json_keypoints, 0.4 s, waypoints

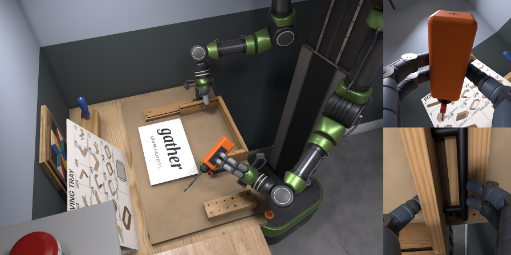R 323 -274 900, 1 -1 -100, -29 -96 1, 44, tips 0 -30 145, 12 31 146, -12 32 146. L 525 118 1108, 54 -65 53, -25 -73 -64, 35, tips 0 28 145, 12 -25 145, -12 -24 145. Base. Camera 893 571 1951, -33 -55 -77, -84 54 -3
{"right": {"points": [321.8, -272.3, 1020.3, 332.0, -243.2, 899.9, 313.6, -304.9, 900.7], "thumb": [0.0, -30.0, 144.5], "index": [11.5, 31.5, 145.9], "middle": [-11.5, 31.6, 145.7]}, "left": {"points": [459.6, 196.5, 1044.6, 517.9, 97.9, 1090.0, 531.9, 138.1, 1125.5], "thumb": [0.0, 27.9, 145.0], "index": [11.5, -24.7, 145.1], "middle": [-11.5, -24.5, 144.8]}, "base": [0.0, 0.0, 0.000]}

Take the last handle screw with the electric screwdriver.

{"right": {"points": [321.3, -271.2, 1014.9, 329.3, -248.2, 894.8, 315.1, -295.9, 895.0], "thumb": [0.0, -3.1, 136.3], "index": [11.5, 5.9, 138.4], "middle": [-11.5, 4.9, 137.8]}, "left": {"points": [442.5, 183.1, 1055.4, 531.3, 112.1, 1098.9, 540.6, 146.7, 1117.7], "thumb": [0.0, -10.0, 127.1], "index": [11.5, 2.5, 135.0], "middle": [-11.5, 4.5, 132.8]}}
